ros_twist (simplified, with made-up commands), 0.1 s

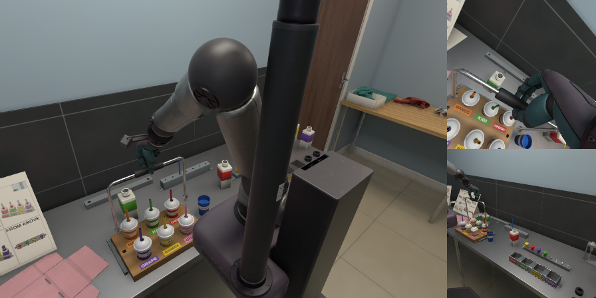R 425 148 321, 0 0 -100, 100 0 0, 18, tips 15 29 124, 23 62 125, 6 62 125, -10 42 56, -22 42 51. Base. Camera -253 426 828, 64 -57 -52, -64 -77 5

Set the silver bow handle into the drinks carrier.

twist: {linear: {x: -0.052, y: 0.000, z: -0.096}, angular: {x: 0.00, y: 0.00, z: 0.00}}
gripper: {position: 0.004}
thumb: {thumb_x: 0.000, thumb_y: 0.000, thumb_z: 0.000}
index: {index_x: 0.000, index_y: 0.000, index_z: 0.000}
middle: {middle_x: 0.000, middle_y: 0.000, middle_z: 0.000}
ring: {ring_x: 0.000, ring_y: 0.000, ring_z: 0.000}
little: {little_x: 0.000, little_y: 0.000, little_z: 0.000}
cmd_vel: {linear: {x: 0.000, y: 0.000}, angular: {z: 0.00}}
